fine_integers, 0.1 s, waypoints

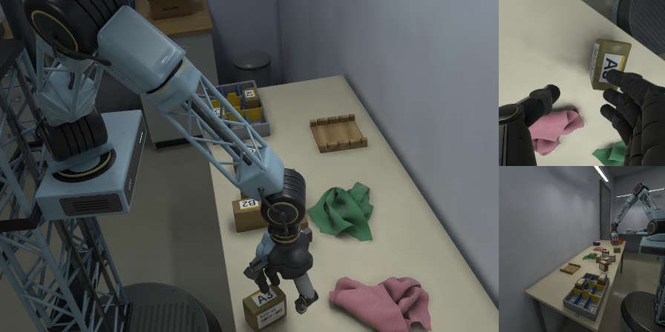R 532 -321 126, -1 2 -100, -56 83 3, 65, tips 0 -45 176, 30 42 178, 0 43 178, -30 42 178. Camera 502 -1017 1019, -3 79 -61, 100 -4 -9
53165,-32125,12605,9141,-29979,-426,6451,0,-4501,17587,3035,4240,17810,0,4280,17783,-3034,4237,17818

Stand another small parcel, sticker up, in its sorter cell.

51974,-31524,13020,9213,-29966,-408,6491,0,-4483,17594,3034,4277,17815,0,4317,17788,-3034,4274,17823
